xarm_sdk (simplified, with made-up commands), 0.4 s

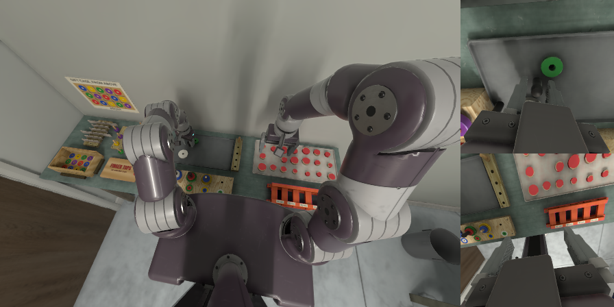R 345 -105 319, 0 0 -100, 0 -100 0, 94. L 489 331 29, -1 0 -100, -24 -97 0, 36. Base. Camera 7 11 875, 47 7 -88, 16 -99 0
right.set_servo_cartesian([345.1, -105.4, 319.0, 179.9, 0.1, 0.0])
right.set_gripper_position(850)
left.set_servo_cartesian([489.3, 331.4, 29.2, 179.8, 0.2, -13.8])
left.set_gripper_position(324)
base.move(0.0, 0.0, 0.0)

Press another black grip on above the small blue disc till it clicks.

right.set_servo_cartesian([345.0, -105.5, 319.0, 179.9, 0.1, 0.0])
left.set_servo_cartesian([489.1, 331.8, 29.1, 179.8, 0.2, -13.8])
base.move(-0.1, 0.1, 0.0)
